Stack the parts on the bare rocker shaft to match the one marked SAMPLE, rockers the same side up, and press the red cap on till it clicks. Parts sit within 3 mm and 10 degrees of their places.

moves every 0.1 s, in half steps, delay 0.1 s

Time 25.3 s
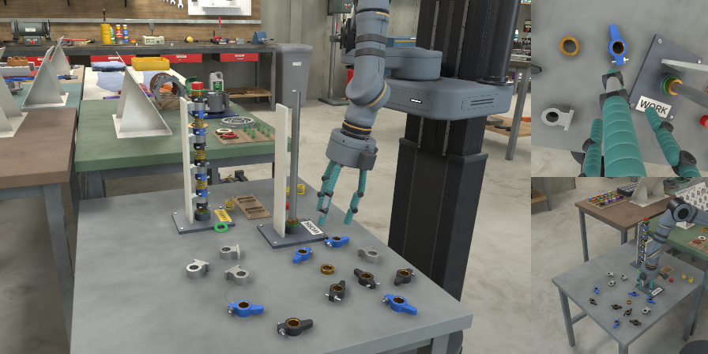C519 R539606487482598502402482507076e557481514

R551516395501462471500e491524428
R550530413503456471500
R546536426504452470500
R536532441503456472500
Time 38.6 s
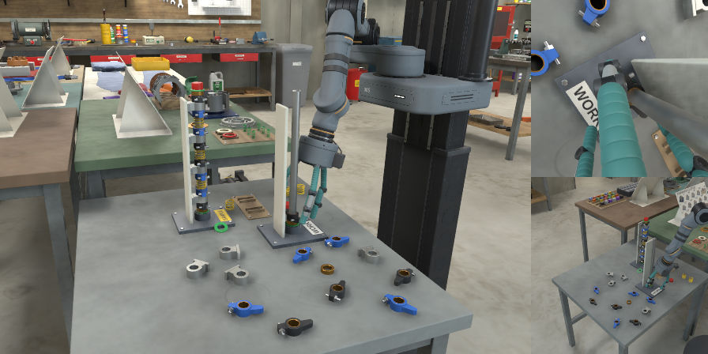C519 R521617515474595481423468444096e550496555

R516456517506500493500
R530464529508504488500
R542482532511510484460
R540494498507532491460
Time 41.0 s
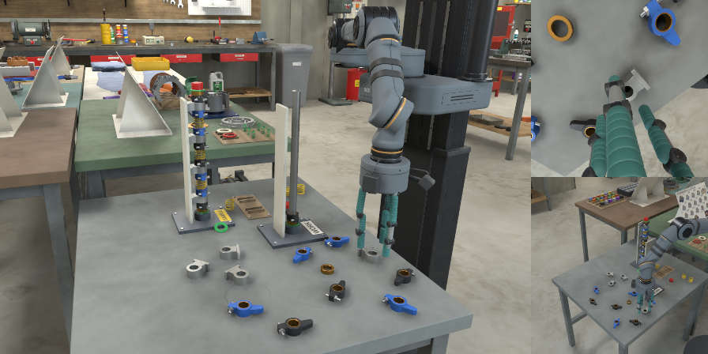C519 R563618475500600500464500593053e562504519

R501532497
R500524500
R498514501498500501483
R500506500
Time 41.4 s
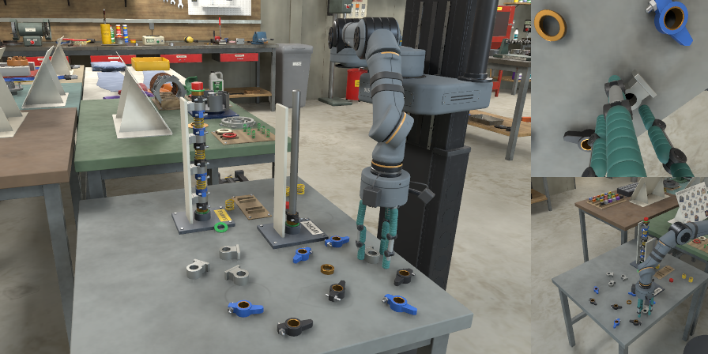C519 R563624475500600500464500593053e562510517

hold
hold
hold
hold
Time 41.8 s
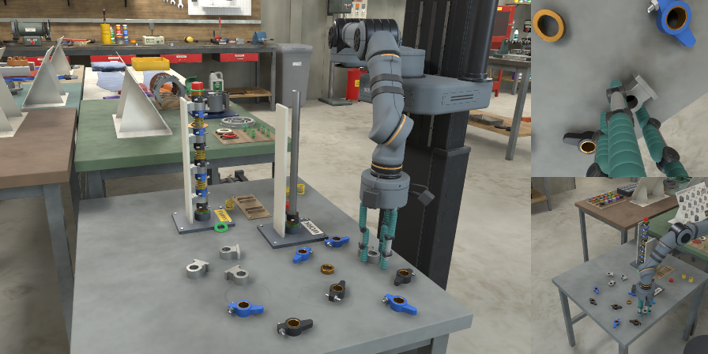C519 R563625475500600499464500593039e562510517

R500496500500500500492
R498470501
R494440502500496500500e495458518
R485410511500482500500
R474394520502468499500
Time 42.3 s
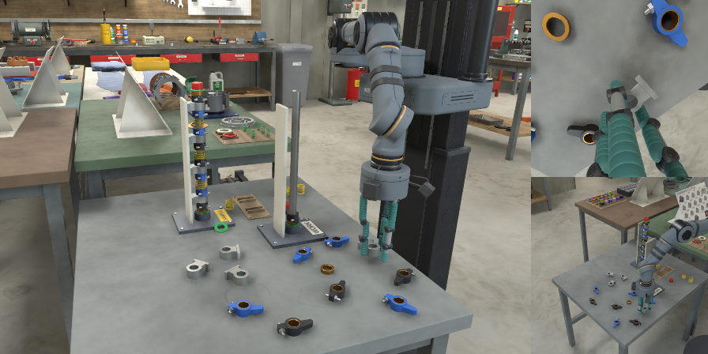C519 R563619475500600499462501593039e562505519

R464388528502456499500
R460388533502450499500
R459386535502450499500
R459386537504450498500
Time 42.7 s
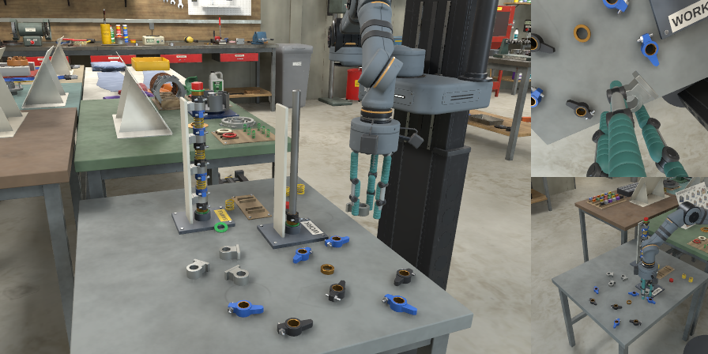C519 R556594480500600498436502577039e558485529

R459386537504450498500
R461386536504452500500e484432553
R462386538503454501500e486442554
R462388538503452501500
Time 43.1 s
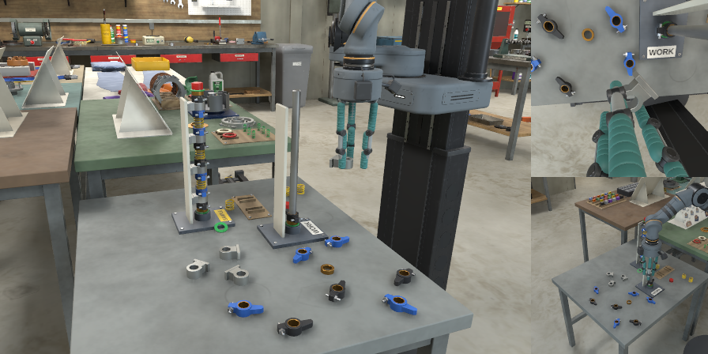C519 R547569489501600498412502548039e553468541

R460388539503450501500
R459390537503450501500
R462394538504452500500
R463402536503454503500
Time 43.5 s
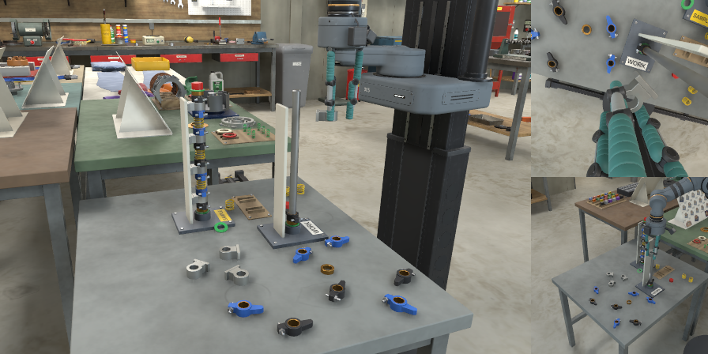C519 R538544497500600498401501512039e551455554

R457428532503456501500
R449456529503460501500
R444488526502466499500
R449506524502474499500
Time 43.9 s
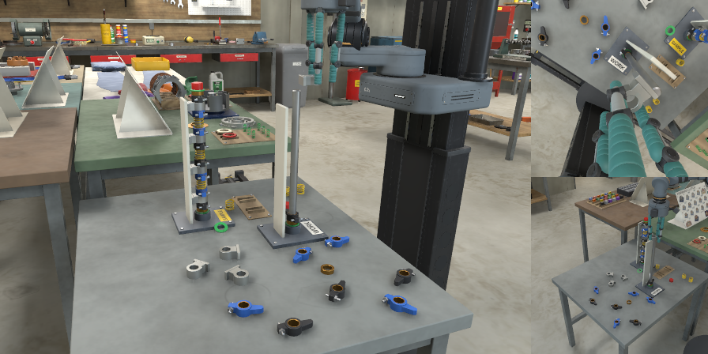C519 R529528505500600499402499479039e548450561

R470508515502486499500
hold
R500500500
hold
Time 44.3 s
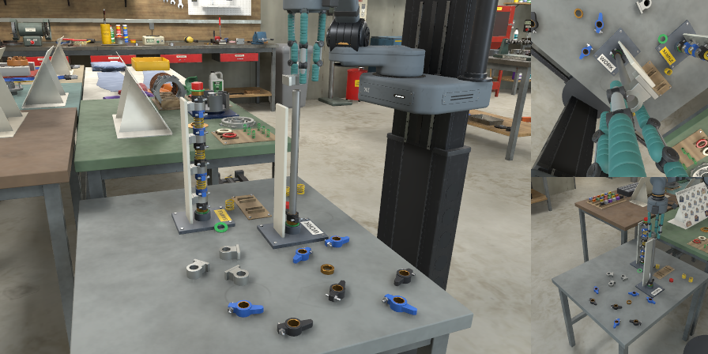C519 R521529508501600500405501467039e545450562

hold
hold
hold
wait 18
R498506512500496500500
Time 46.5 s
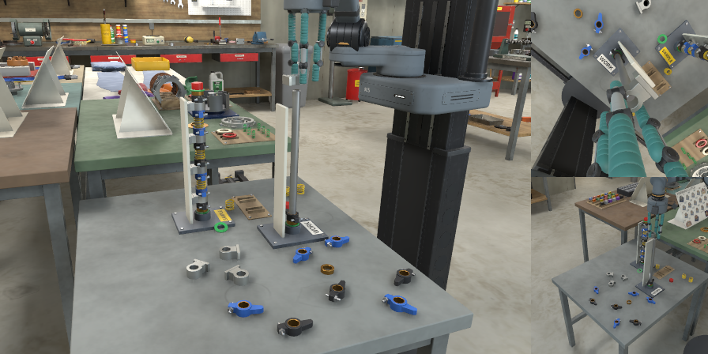C519 R521529508500600500405500467039e545450562

R497512523500492500500
R499512522498494501500
R498512516
R501512506500498500500
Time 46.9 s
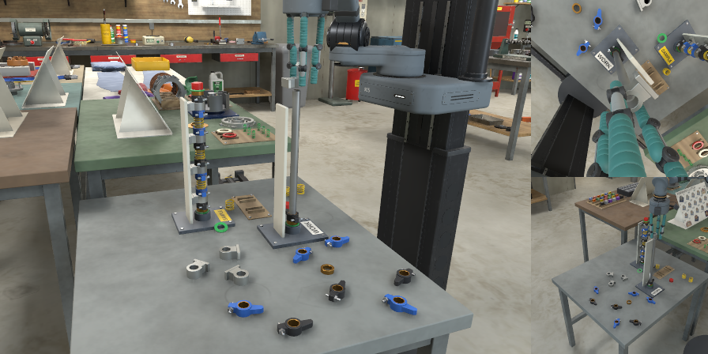C519 R521531512500600500407500464039e546449565

R500514500
R499522498
R500532500
R500552500
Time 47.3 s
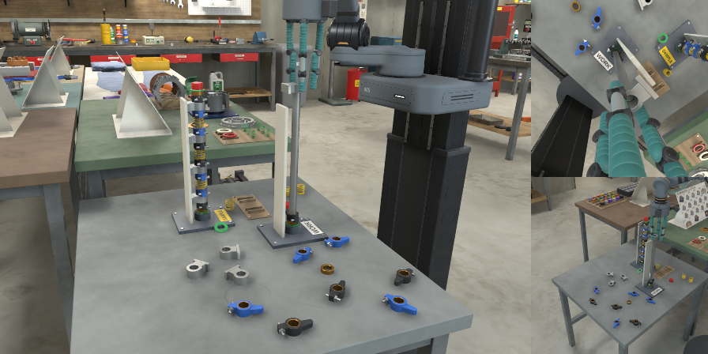C519 R521535512500600500407500463039e545450565

R498566501499500503500
R498558501494500516500e515510509
R499542503489500531500e536500528
R499538503485500537500e545502528
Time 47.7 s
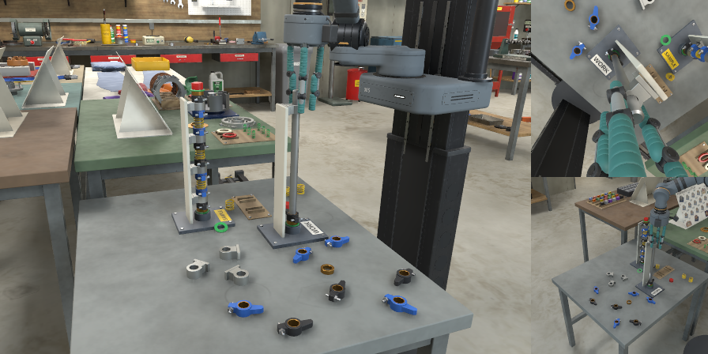C519 R521548512495600498407495463038e546453564

R496548502486500532500
R496570500489498524500
R495590498492498517500
R495610498495500509500
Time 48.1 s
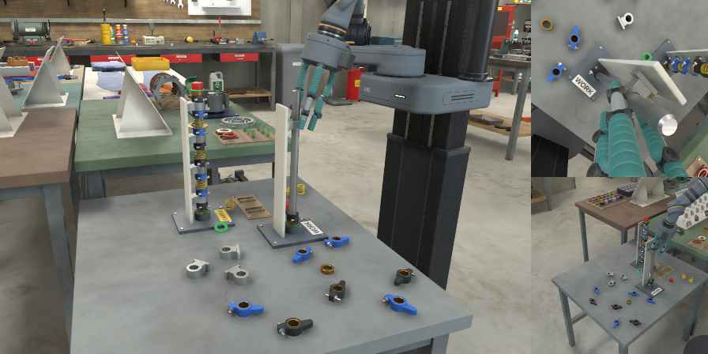C519 R522559513470595488412468465039e555455567

R495626498
R497634497
R497632499
R497618499
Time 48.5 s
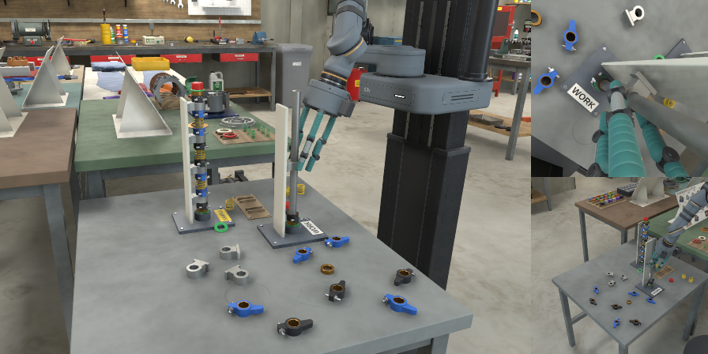C519 R522586513466593487413464466039e555471558

R497602499
R500578500
R500552500
R500524500
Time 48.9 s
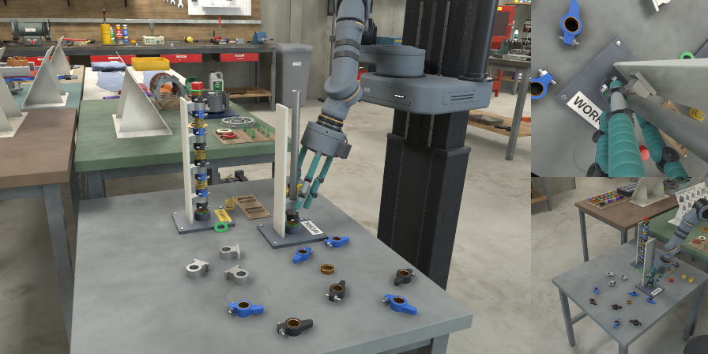C519 R521609512466593487413464466039e555491553

R500506500
hold
hold
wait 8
R500500500500500500511
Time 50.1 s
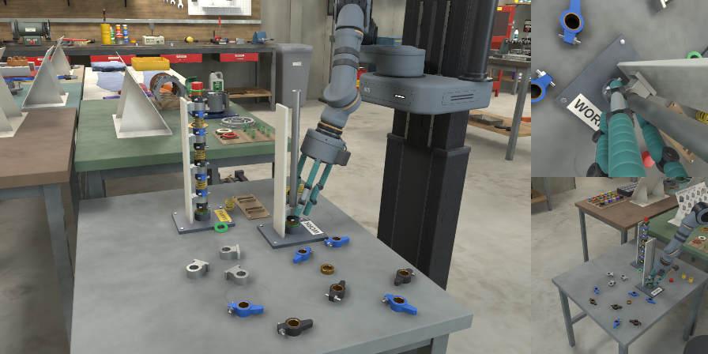C519 R521612512466593486413464466039e554493553

hold
hold
hold
R503498503501500497500
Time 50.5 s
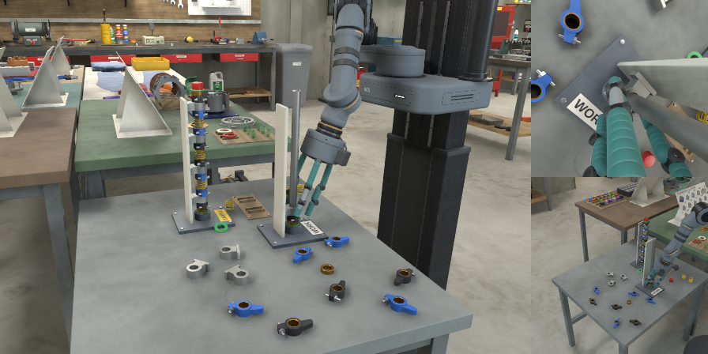C519 R521612512466593486413464466050e554493553

R523484512505500491500
R542474521507502486500
R547476519506510484500
R546486506504526485540
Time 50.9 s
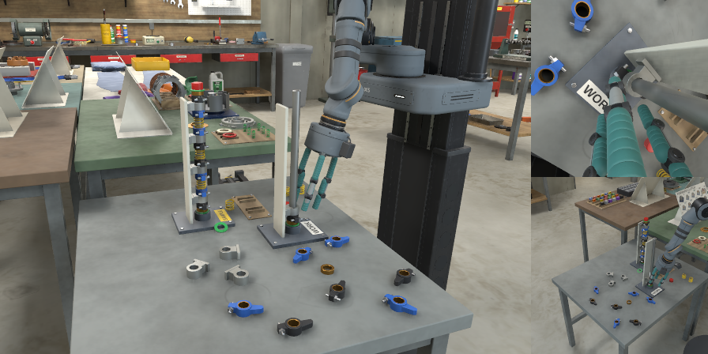C519 R527608515473596490410471466050e554488552

R536500482503550488500e503500462
R529512461502570488500e499520448
R532516453501580487500e494530441
R533516451498584486500e492530456
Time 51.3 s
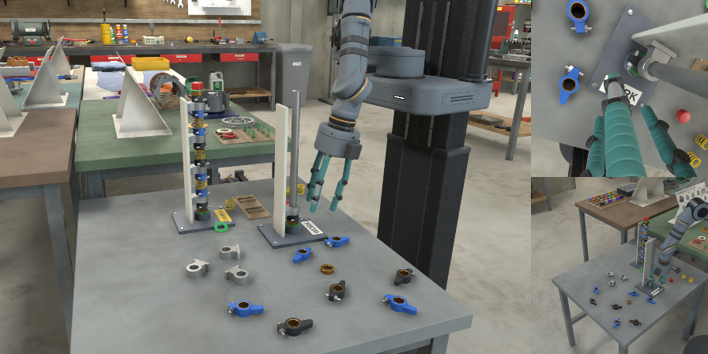C519 R535608510481598500402481506065e555486544

R534520453494584485500
R531518452492584486500
R530516452489580490500
R528516455490574491500
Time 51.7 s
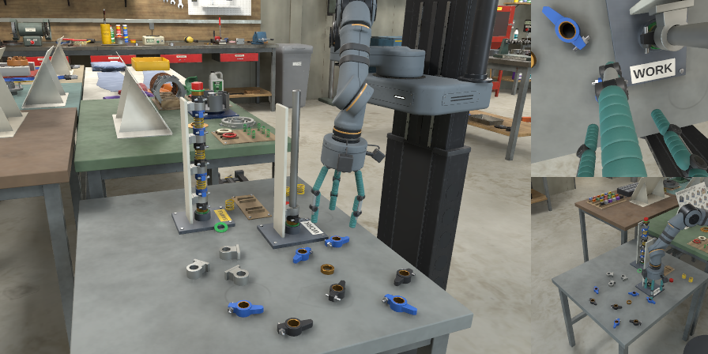C519 R543612500494600505425492566090e553494535

R524512464491560493500
R515508474491542495500
R508504488493522499500
hold
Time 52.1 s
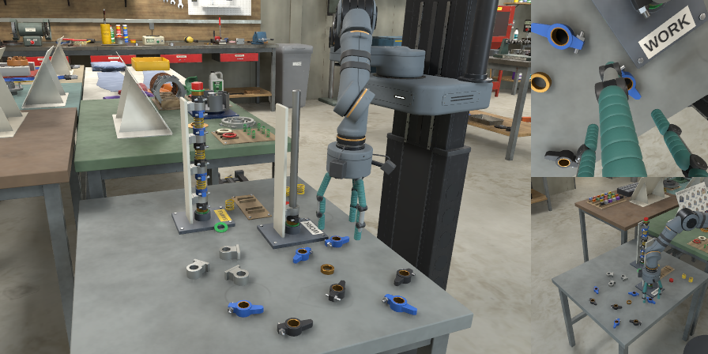C519 R547615492500600501457499591090e552498532

R500500500
hold
hold
R500504500
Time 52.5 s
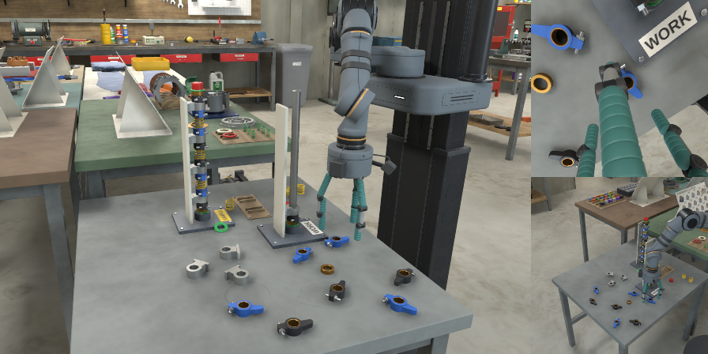C519 R547615492500600500458500591090e553498533

R498520501500502500500
R497538499
R497544499
R500540500
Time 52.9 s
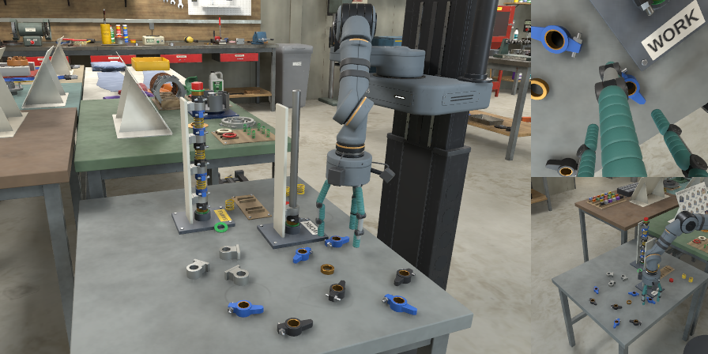C519 R547621492500600500459500591090e552502532

R500528500500500500500
R500516500500500500485
hold
hold
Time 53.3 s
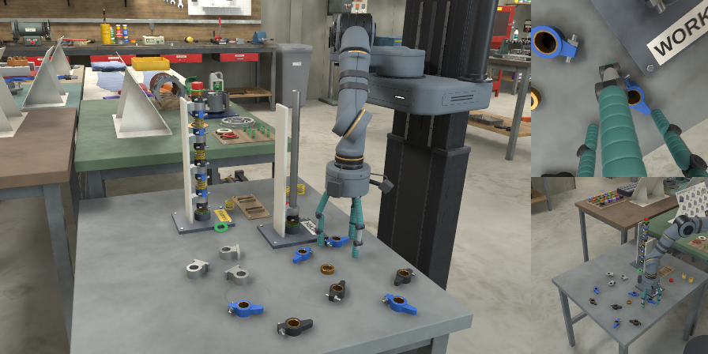C519 R547626492500600500459500591088e552507530

hold
hold
hold
R500494500500500500494
R498468501
